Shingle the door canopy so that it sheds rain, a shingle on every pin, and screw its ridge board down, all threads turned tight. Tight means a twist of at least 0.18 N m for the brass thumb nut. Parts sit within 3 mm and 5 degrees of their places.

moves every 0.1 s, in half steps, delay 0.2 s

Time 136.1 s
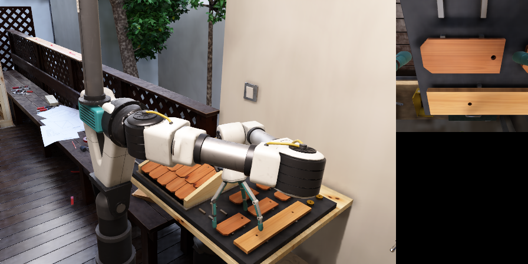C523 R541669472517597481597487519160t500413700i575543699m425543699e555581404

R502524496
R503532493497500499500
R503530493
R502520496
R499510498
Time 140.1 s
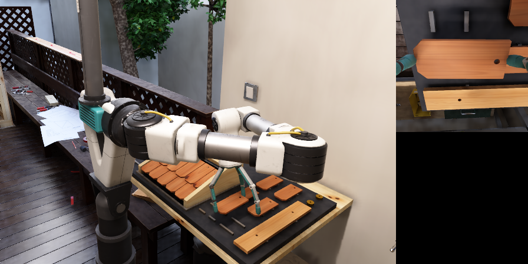C523 R540659481520596483597483518147t500422699i566538700m425543699e558577412

R465454623512500485500e523466637
R462456630513500484500
R460458631515500483500
R462460632515500483500
R463464631514500485500
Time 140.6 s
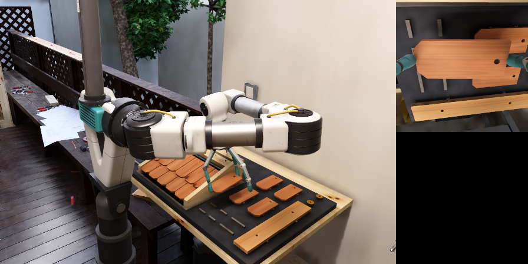C523 R535649505530595490595472516147t500422699i566538700m425543699e564570441

R466472624513500487500
R471480614509500489500
R480496588507498493500
R488510564506498494500
R493514536
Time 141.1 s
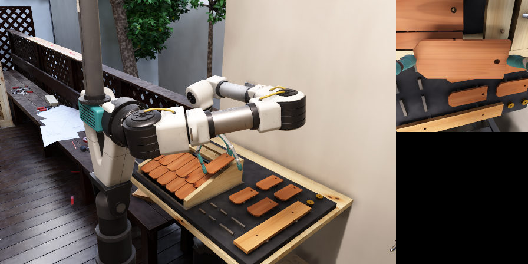C523 R531645527537593496592464514147t500422699i566538700m425543699e562567462

hold
hold
hold
hold
R499508503
R502516506
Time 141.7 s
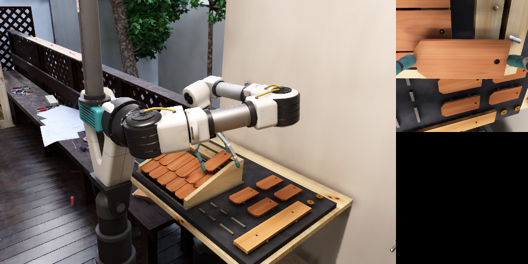C523 R530646533539592498591462514147t500422699i566538700m425543699e561568470

R502522506
R502522506
R501518504
R499514503
hold
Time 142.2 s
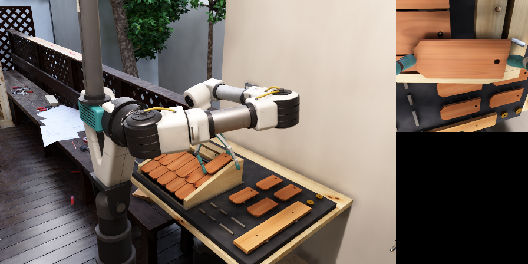C523 R531650534539592498591462514147t500422699i566538700m425543699e561569470

hold
hold
hold
Rt500490500i508505500
Ri509505500
Rt500489499i510506499
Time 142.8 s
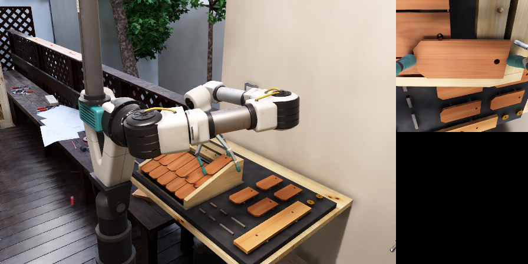C523 R531651534539592498591462514148t500422699i566538700m425543699e561570471

Rt500496500i505504499
Rt500501500i500501500
Rt500504501i498499500
Rt500505501
hold
hold
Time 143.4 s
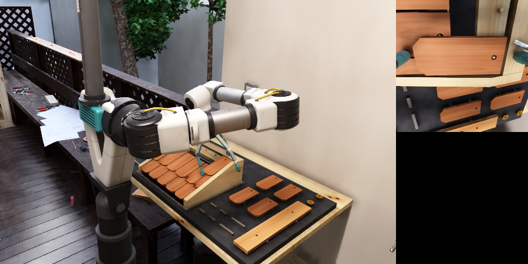C523 R531651534539592498591462514161t500413699i575543700m425543699e561570471

R499478496498500501500t500499500i501501500
R507460486497500502500
R535450469494500506500e511470434
R566456451491500511500e516482402
R596476438487500516500e520498376
R611500432483500521500e517518375
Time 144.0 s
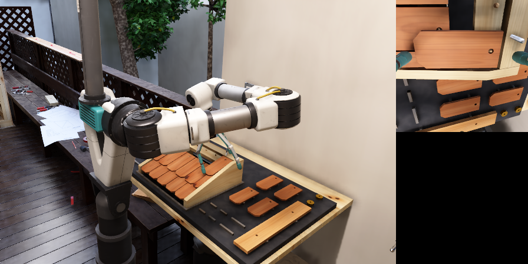C523 R532647533538593497592463514160t500414700i575543700m425543699e561568468

R607540437480502523500e513532397
R591576448480502523500
R565600463483502521500
R543606478485500517500
R524596486489500512500
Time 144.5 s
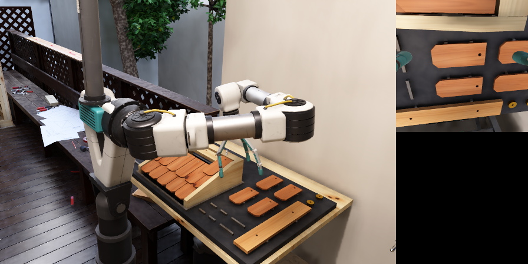C523 R550649520525596487596477517160t500414700i575543700m425543699e564570448

R513580491
R506552494
hold
R499508498500500500500
hold
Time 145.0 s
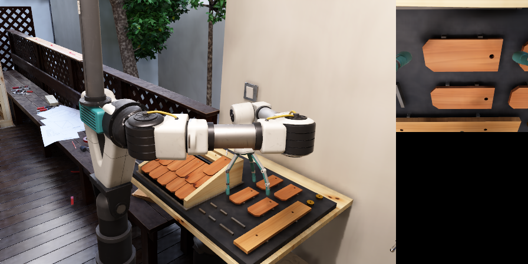C523 R556667516517597480598487518160t500414700i575543700m425543699e565579447

hold
hold
R501512497
R504526495
R504534492
R506532494
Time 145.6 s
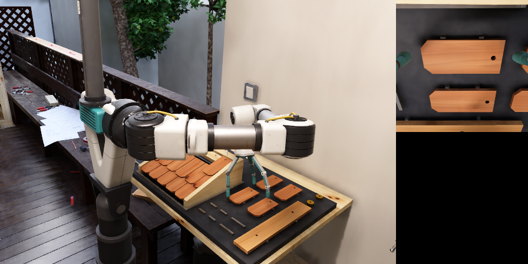C523 R556669516516597480598487518160t500414700i575543700m425543699e565580446

R502520496
hold
hold
hold
hold
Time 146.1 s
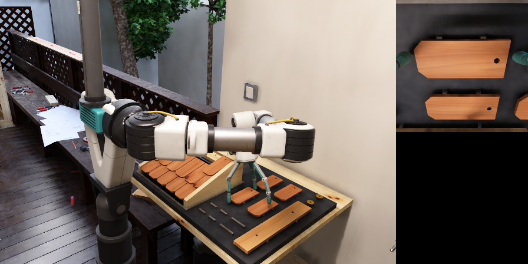C523 R558674515516597480598487518160t500414700i575543700m425543699e565583446

Rt500509500i492495500
hold
Rt500508500i493496500
Ri497498500
Rt500504500i496497500
Rt500505500i494495500
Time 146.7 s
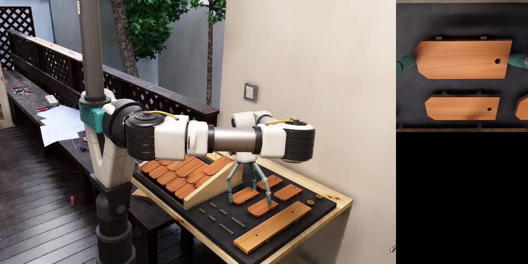C523 R558674515516597480598487518149t500422700i568540700m425543699e565583446

Rt500506500i493494500
Rt500506500i493492500
Ri493491501
Rt500507501i493489502
hold
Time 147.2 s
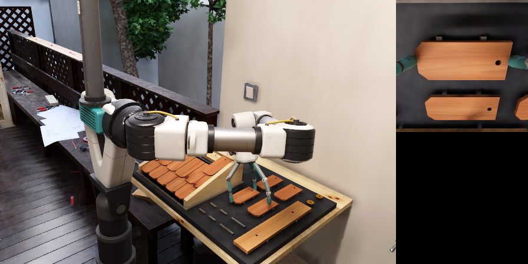C523 R558674515516597480598487518147t500424699i566540698m425543699e565583446

hold
R496474501
R494448502502498499500
R489412502504500495500
R486394505506500494500
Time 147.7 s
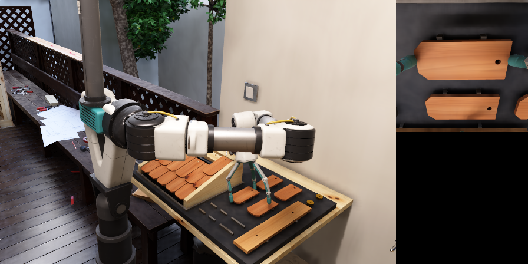C523 R558673515516597480598487518147t500423699i567539699m425543699e565583446

R486412505506500494500
R489444502
hold
R496490501
hold
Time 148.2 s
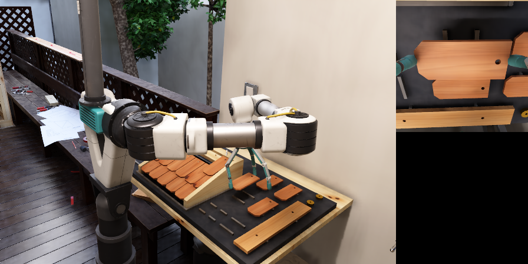C523 R556658516520597483597484518147t500423699i567539699m425543699e565576443

hold
R495476503502500499500
R489452505502500496500
R476424514506500494500
R458408524506500491500e495454518
R433410543509500489500e493448543
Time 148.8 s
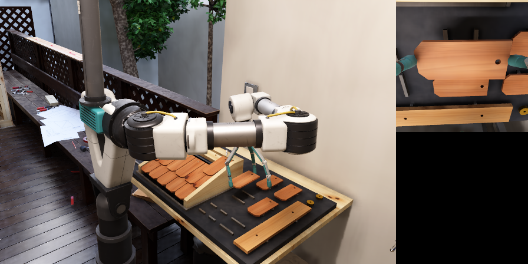C523 R556656516520597484597483518147t500423699i567539699m425543699e564575443

R409422559511500488500
R391446571512500485500
R381466578513500484500
R379486582513500484500
R380498583514500485500
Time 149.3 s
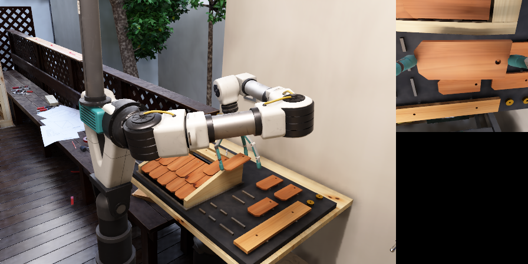C523 R545641525527596489595475517147t500423699i567539699m425543699e563566453

R390514580512500489500
R406528571510500490500
R435540554
R461546536505500497500
R482536520503500498500
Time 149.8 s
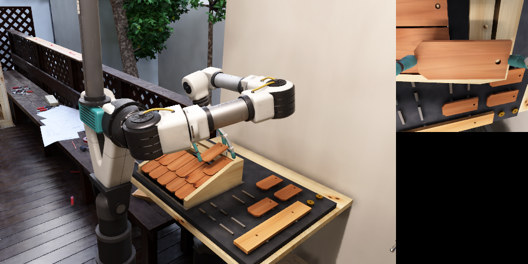C523 R524641541536593496593465514147t500423699i567539699m425543699e558564478

hold
hold
hold
hold
hold
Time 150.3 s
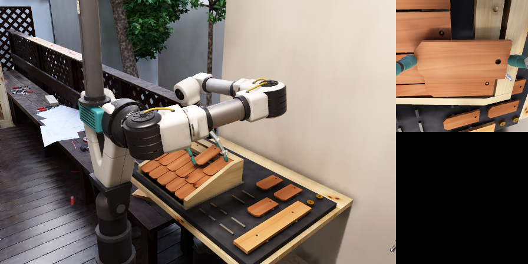C523 R520647545538593498592463513147t500423699i567539699m425543699e555567485

R498506501501500497500
R499516503501502497500
R499522503
R501522504501502497500
R501516504
R499512503
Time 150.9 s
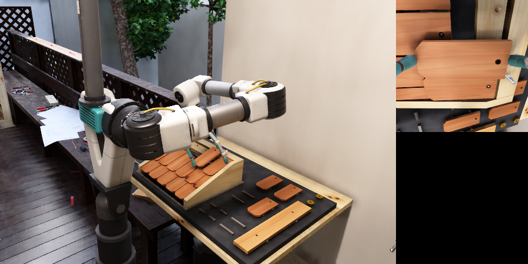C523 R521650546538592498592462513147t500423699i567539699m425543699e555568486

hold
hold
hold
hold
Rt500490500i507504500
Ri508505500
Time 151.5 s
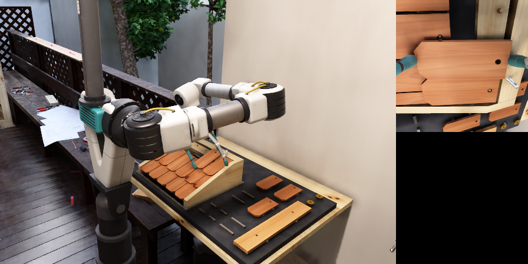C523 R521652546539592499591461512147t500423699i567539699m425543699e555569487

Rt500489499i509506499
Rt500487498i504503500
Rt500487498i499500500
Ri497498500
Rt500501500i497498500
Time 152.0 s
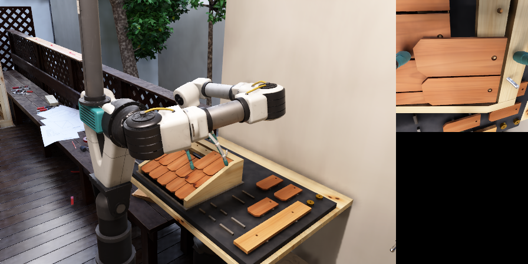C523 R521652546539592498591461512165t500408698i576544699m425543699e555569486

Rt500510501
Rt500511502
Rt500513502
Rt500514502
Rt500512501
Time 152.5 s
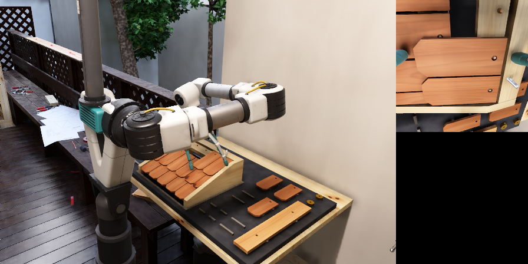C523 R521652546539592498591461512161t500410698i573542699m425543699e555569486

Rt500503500
R498498501t500492499
R498494501t500494500i500500501m503498500
R496476498t500491500i502501501m500499500
R496452491498500501500m499500500
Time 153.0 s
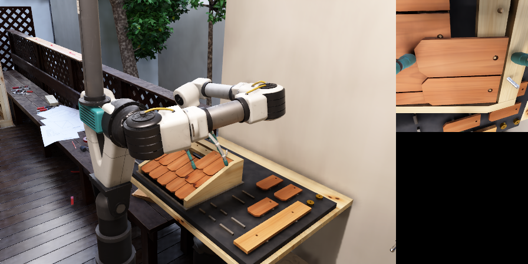C523 R521652546539592498591461512155t500418699i573542699m425543699e555569486

R512428475497500502500t500498500
R531420457494500506500t500501500e517438428
R562440434493500507500t500502500e526440393
R587468417491500511500e535464366
R600502408489500512500e538498353
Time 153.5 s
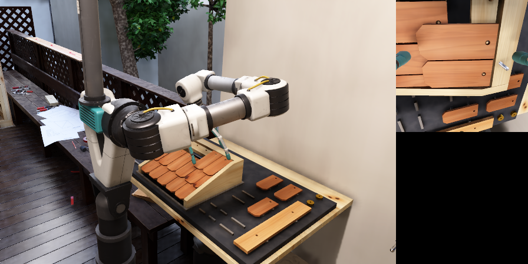C523 R523642542538593497592463513161t500413699i575543700m425543699e556565482

R608524405487498513500e536524353
R607542408487498513500e528538360
R605550409487498513500e520540366
R605556412487500513500
R605560412488500515500
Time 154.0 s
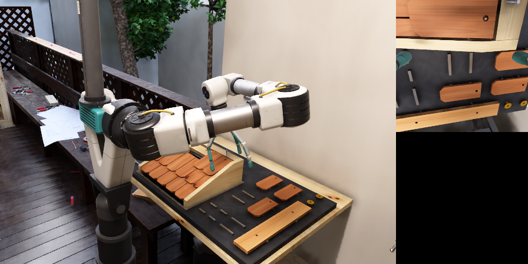C523 R542644525530595491595472516160t500414699i575543700m425543699e562562457

R603564413487500513500
R600570416489500512500
R590572422491498511500
R579570432491500508500
R558566446
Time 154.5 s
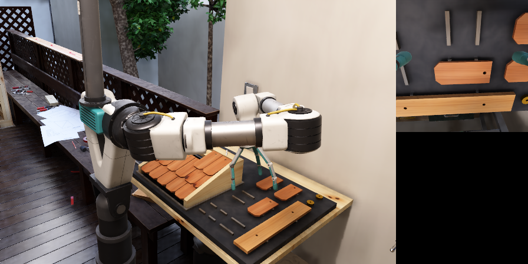C523 R562656508520597484597483518160t500414699i575543700m425543699e563571435

R540558463495500503500
R520540479
hold
hold
R497500499
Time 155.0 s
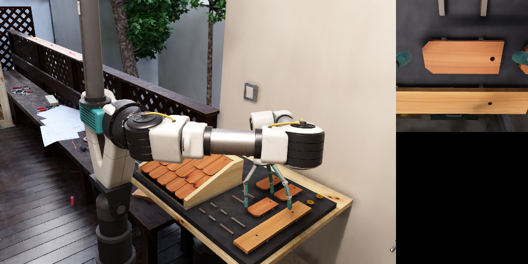C523 R571668498516597480597487519160t500414699i575543700m425543699e563577427

hold
hold
R501512497
R503526493
R504534492502502499500
R504530492
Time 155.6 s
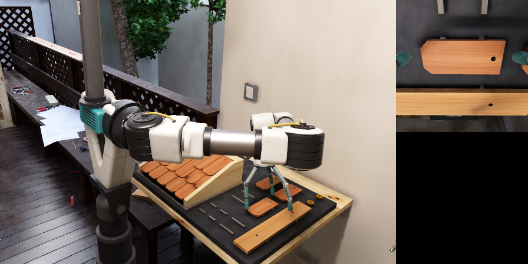C523 R572669498517597480597487519160t500414699i575543700m425543699e562577426

R502520496
R501508497500500500500
hold
hold
hold
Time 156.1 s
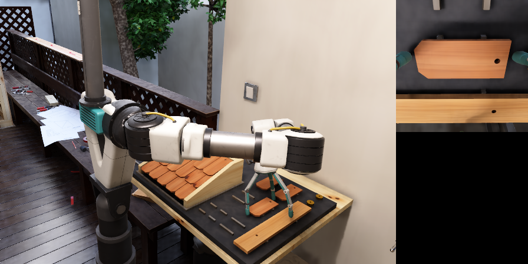C523 R573674497517597481597487518160t500414699i575543700m425543699e562580425

Rt500510500i493496500
hold
Ri493496500
Rt500502500
Rt500503501i495496500
Rt500504501i494495499
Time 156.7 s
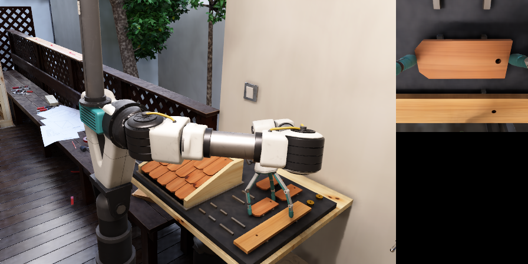C523 R573674497517597480597487518149t500423699i569540700m425543699e562580425

Rt500505502i492493499
Rt500506502i492492500
Rt500508502i493491502
Rt500509501i494491503
hold
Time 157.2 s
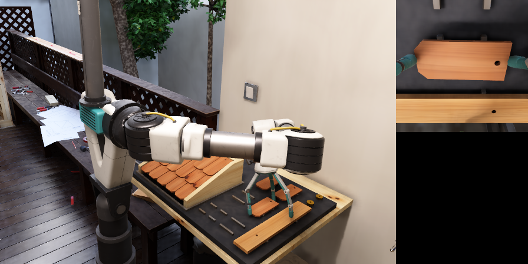C523 R573674497517597480597487518147t500422700i565539698m425543699e562580425

hold
R496474501
R492450503501500497500
R485416510502500496500
R477400516504500495500
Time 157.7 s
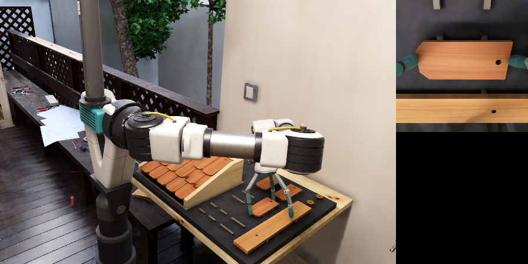C523 R573674497516597480597487518147t500424700i567540699m425543699e562580425

R478416515
R483446511
hold
hold
hold
